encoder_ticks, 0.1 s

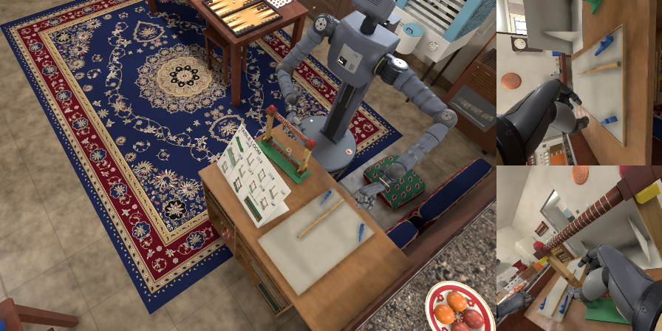R joints 33 17 -51 98 9 -20 102, 576 109 213, 16 97 -17, 98 -13 17, 31, tips 15 15 124, 15 78 126, 6 44 75, -10 40 66, -21 39 59. L joints 97 80 -124 85 101 -8 -65, 583 561 121, 51 47 -72, -69 73 -1, 16, tips 15 -25 124, 15 -68 125, 7 -44 75, -10 -40 66, -21 -39 60. Torso joints 685. Base. Camera 1419 583 1499, -36 -35 -87, -74 67 4
2422,2240,1472,3164,2155,1822,3213,31,15,15,124,15,78,126,6,44,75,-10,40,66,-21,39,59,3157,2963,634,3012,3202,1955,1303,16,15,-25,124,15,-68,125,7,-44,75,-10,-40,66,-21,-39,60,685,0,0,2048

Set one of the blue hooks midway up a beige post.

2476,2247,1422,3132,2190,1818,3240,31,15,15,124,15,78,126,6,44,75,-10,40,66,-21,39,59,2994,2957,806,2954,3484,1928,976,16,14,-25,124,15,-68,125,7,-44,75,-10,-41,66,-22,-39,60,686,0,0,2048
